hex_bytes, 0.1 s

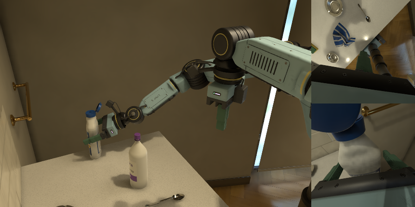R -277 570 881, -93 34 -12, -13 0 99, 110. L 167 331 552, 0 100 1, 59 -1 81, 0. Camera 1588, 0 44 90, 100 0 0

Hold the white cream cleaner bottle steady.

8007FF8018008008000008007FF800800800800FFF
